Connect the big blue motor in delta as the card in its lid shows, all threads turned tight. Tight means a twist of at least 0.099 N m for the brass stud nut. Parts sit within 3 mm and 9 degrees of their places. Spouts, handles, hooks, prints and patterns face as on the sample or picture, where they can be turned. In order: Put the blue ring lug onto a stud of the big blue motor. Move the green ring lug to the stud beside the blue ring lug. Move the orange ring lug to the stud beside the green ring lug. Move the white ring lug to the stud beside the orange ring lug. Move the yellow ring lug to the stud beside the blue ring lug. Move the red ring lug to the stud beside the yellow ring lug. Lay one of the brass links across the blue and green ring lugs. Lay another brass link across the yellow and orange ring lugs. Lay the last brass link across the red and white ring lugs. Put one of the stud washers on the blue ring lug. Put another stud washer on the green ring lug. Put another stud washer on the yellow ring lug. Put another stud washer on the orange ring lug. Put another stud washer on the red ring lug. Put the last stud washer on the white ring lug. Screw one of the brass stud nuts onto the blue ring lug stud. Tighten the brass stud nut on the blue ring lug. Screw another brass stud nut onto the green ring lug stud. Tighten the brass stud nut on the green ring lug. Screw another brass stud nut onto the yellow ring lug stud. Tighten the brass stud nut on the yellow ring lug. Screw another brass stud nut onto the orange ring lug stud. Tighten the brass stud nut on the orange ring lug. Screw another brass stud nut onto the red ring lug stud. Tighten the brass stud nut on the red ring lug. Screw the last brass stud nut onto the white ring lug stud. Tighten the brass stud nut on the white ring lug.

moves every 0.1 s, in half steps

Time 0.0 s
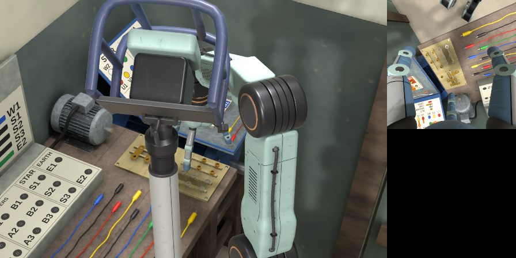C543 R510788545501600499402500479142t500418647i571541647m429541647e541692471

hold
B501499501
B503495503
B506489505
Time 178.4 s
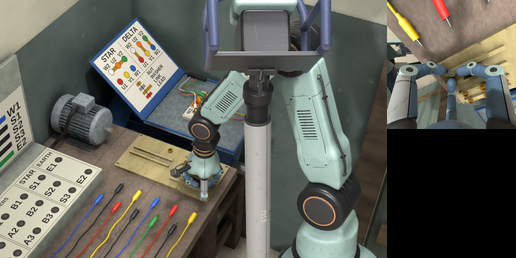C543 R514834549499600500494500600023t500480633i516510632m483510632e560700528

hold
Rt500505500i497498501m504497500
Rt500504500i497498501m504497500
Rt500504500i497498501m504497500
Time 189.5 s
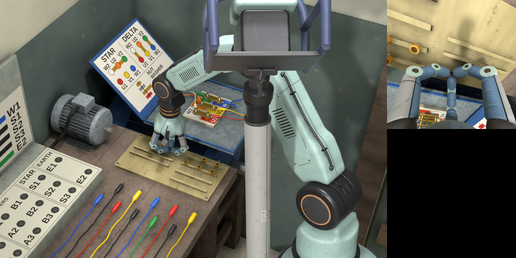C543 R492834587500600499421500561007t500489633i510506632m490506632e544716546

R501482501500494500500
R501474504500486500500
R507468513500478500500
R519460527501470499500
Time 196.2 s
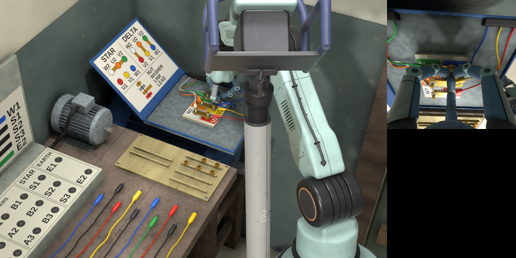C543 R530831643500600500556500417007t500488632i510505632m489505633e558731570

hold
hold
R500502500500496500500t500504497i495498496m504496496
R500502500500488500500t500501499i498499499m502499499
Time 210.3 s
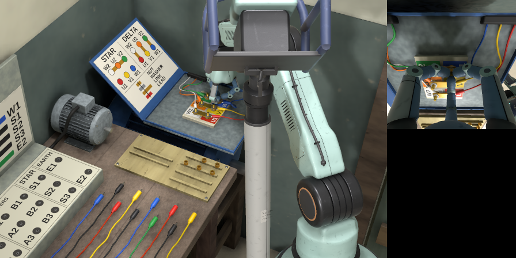C543 R530831644500600500556500417008t500489632i510506633m489506632e558731570

R500500500500468500500t500499500i501500500m499500500
R500500500500446500500t500496500i503502500m497502500
R500500500500422500500
R500500500501406499500i503502500
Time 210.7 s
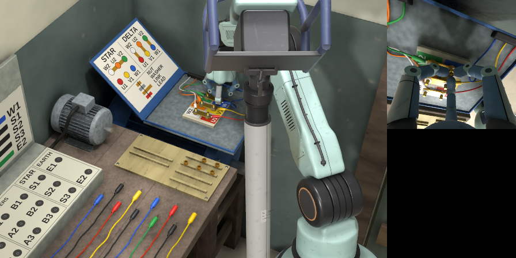C543 R530831644500600500583500445013t500485632i512507633m487507632e558731570

R500500500501400499500i502501500
R500500500500396500500t500499500
R500500500500396500500
R500500500501396499500
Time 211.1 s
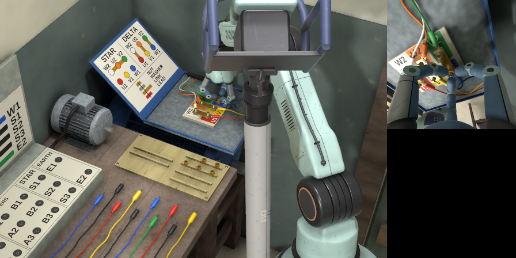C543 R530831644500600500598500519016t500484632i514508633m486508632e558731570

R500500500501396499500
R500500500500396500500
R500500500500398500500
R500500500501396499500
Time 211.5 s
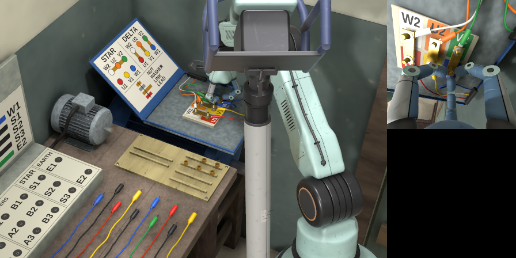C543 R530831644500600500555500583016t500484632i514508633m486508632e558731570

R500500500501398499500
R500500500499396499500
R500500500499396499500
R500500500500398500500
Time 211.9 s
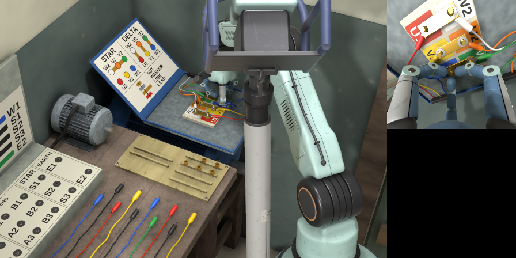C543 R530831644500600500480500598016t500484632i514508633m486508632e558731570

R500500500501396499500
R500500500501398499500
R500500500500398500500
R500500500500396500500
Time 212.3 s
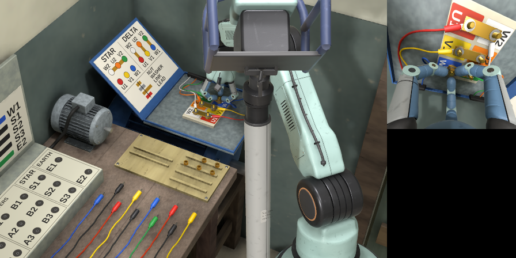C543 R530831644500600500416500554016t500484632i514508633m486508632e558731570

R500500500501398499500
R500500500501398499500
R500500500500396500500
R500500500500396500500
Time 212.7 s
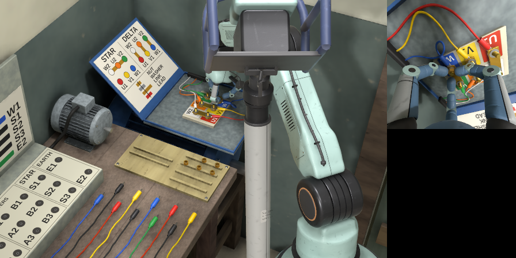C543 R530831644500600500402500479016t500484632i514508633m486508632e558731570

R500500500501398499500
R500500500501400499500
R500500500501414499500
R500500500500434500500
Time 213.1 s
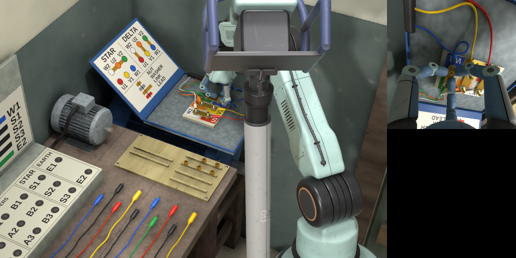C543 R530831644500600500441500419016t500484632i514508633m486508632e558731570

R500500500500462500500
R500500500
hold
hold
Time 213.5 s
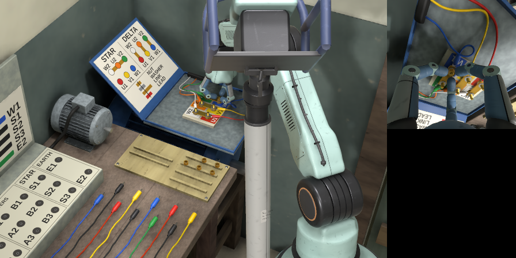C543 R530831644500600500455500411016t500484632i514508633m486508632e558731570

R500500500500502500500t500505500i496497500m504498500
hold
R500500500500506500500t500505500i495497500m504498500
R500500500500512500500t500504500i495498500m504498500
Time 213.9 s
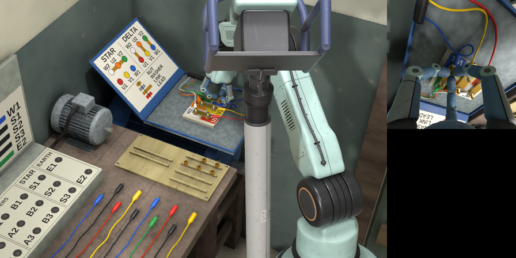C543 R530831644500600500452500412008t500489633i511506634m489506633e558731570

R500500500500530500500t500499500i498500499m501500500
R500502500500552500500t500506495i490495492m509495493
R500502500500576500500t500512490i483490484m517491485
R500502500499592501500t500516487i478487478m522488479
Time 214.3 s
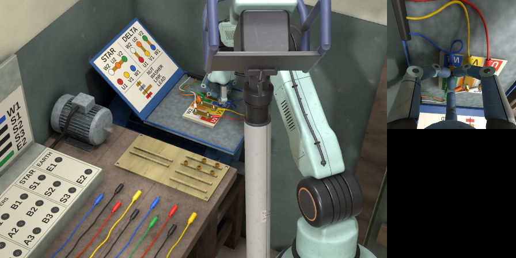C543 R530831643500600500418500442007t500489632i510506633m489505633e558730570

R500502500499600501500i479487479
R499500501499602501500
R500500503500602500500
R500502503500602500500
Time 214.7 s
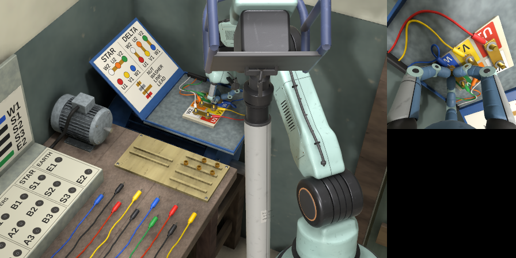C543 R530831643500600500401500516007t500489632i510506633m489506633e558731570

R500502503499600501500
R500502503499602501500
R500502503500602500500
R500502503500602500500
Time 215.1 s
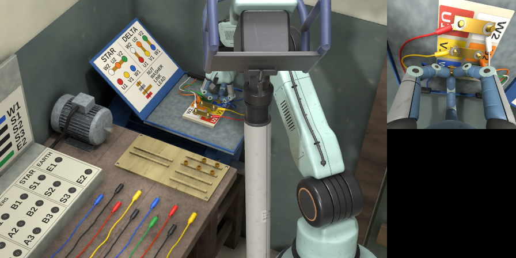C543 R530831643501600500440501580007t500489632i510506633m489505633e558731570

R503502503500602503500
R503502503500602503500
R503502503500600500500
R503502503500602500500
